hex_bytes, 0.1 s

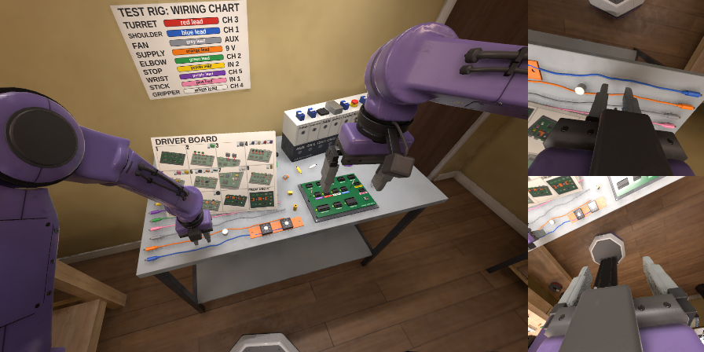R 171 303 260, 0 100 0, 100 0 5, 94. L -202 635 305, 0 100 0, -97 0 -24, 29. Base. Camera 1545, 0 74 68, 100 0 0

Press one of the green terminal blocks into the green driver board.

800800800800800800000800800800800800800B11800800800
